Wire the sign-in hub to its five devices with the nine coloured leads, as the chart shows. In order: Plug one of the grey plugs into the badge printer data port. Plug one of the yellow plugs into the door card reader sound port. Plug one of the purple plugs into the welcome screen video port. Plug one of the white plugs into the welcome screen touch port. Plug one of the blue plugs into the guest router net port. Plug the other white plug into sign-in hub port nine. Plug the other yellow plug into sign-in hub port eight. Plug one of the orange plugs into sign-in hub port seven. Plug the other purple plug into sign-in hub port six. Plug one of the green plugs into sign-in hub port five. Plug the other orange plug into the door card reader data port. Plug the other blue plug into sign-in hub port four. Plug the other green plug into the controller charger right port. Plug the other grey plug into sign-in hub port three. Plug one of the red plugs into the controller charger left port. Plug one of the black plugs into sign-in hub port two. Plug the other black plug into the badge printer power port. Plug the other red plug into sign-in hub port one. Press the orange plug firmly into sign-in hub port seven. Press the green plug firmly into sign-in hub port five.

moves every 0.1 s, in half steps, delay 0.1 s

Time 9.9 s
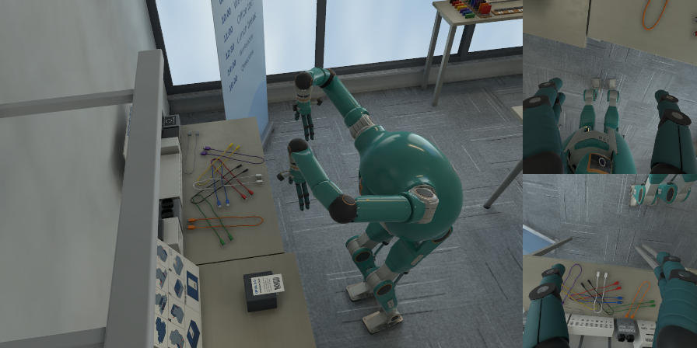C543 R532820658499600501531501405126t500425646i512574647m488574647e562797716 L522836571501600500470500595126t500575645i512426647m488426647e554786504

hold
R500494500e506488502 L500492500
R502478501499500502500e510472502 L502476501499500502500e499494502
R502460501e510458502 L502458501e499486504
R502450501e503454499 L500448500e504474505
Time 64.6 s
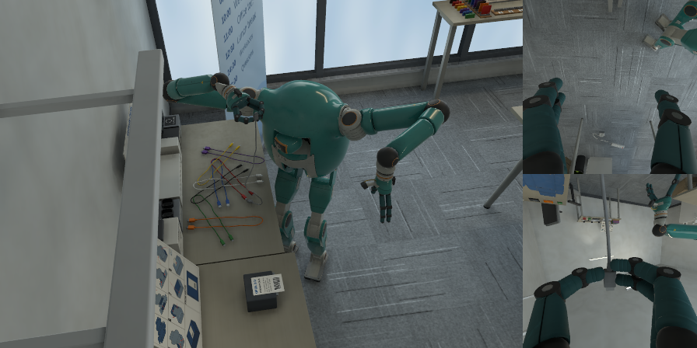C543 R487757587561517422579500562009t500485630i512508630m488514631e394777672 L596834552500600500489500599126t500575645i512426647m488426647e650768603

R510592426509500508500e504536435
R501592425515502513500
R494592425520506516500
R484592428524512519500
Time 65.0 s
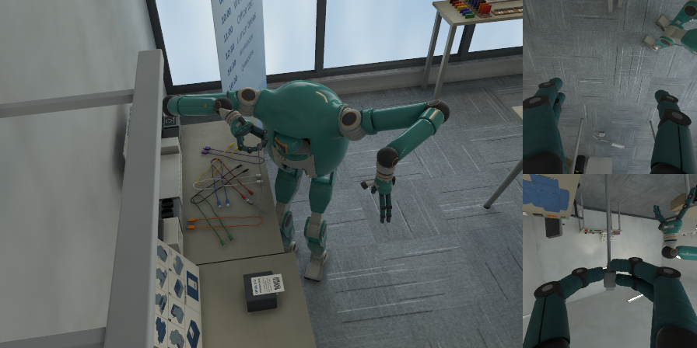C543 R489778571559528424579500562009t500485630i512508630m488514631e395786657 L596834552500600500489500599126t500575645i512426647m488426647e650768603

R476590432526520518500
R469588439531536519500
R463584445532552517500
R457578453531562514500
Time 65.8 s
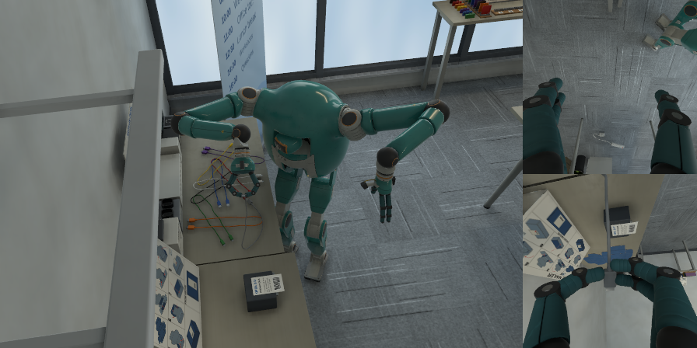C543 R471815548499571430600499498009t500485630i512508630m488514631e408788630 L596834552500600500489500599126t500575645i512426647m488426647e650768603

R449566486529564496500e536494462
R448566491530564492500e530504467
R446568494528562488500e524520473
R443570497526562484500
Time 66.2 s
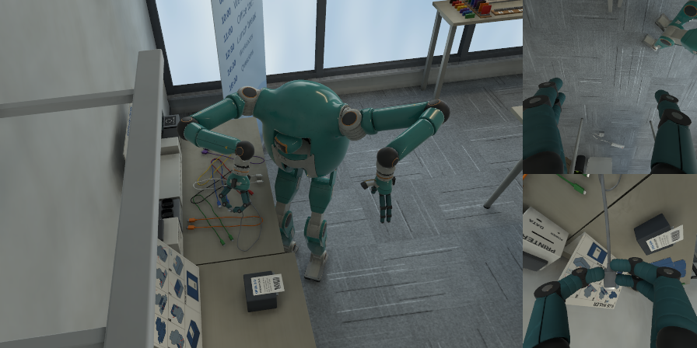C543 R459830546476586455588499452009t500485630i512508630m488514631e415789621 L597834552500600500489500599126t500575645i512426647m488426647e650768603

R441570501524562483500
R438578505522562479500
R433582509520562475500
R430586517514558473500
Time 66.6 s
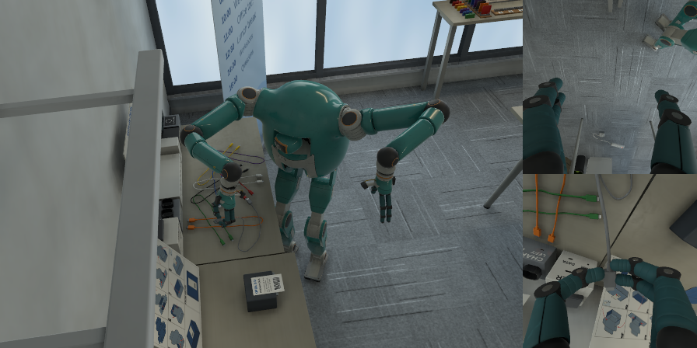C543 R446847546476596483556500417009t500485630i512508630m488514631e417797618 L597834552500600500489500599126t500575645i512426647m488426647e650768603

R430590527511554474500
R437592542506546480500
R449590552504536488500e461540553
R470558540499520494500
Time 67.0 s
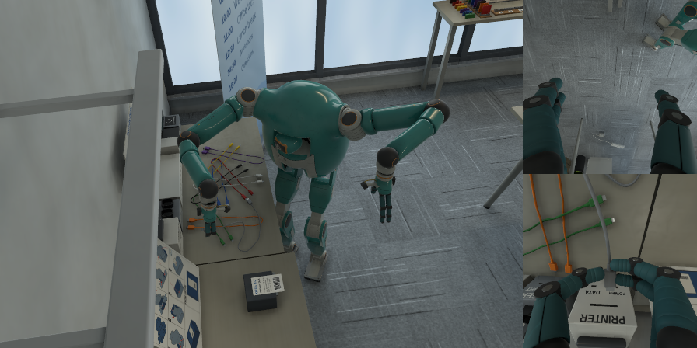C543 R432867554490599498521500402009t500485630i512508630m488514631e412808625 L596834552500600500489500599126t500575645i512426647m488426647e650768603

R490520515498506499500
hold
R503500499
hold
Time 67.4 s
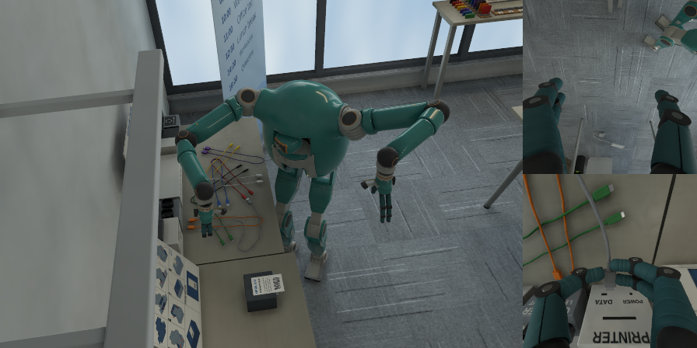C543 R429872557491600498515499401009t500485630i512508630m488514631e408811630 L597834552500600500489500599126t500575645i512426647m488426647e650768603

hold
R484522516
R461556541
R444570546
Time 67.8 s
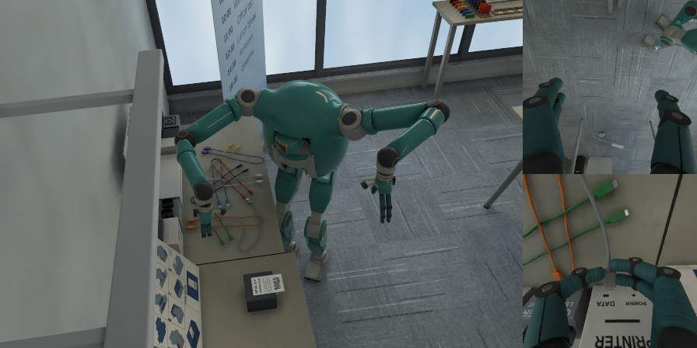C543 R427876560491600498515499401009t500485630i512508630m488514631e408812631 L597834552500600500489500599126t500575645i512426647m488426647e650768603

R438556530
R443536512
R457520502
R475510497
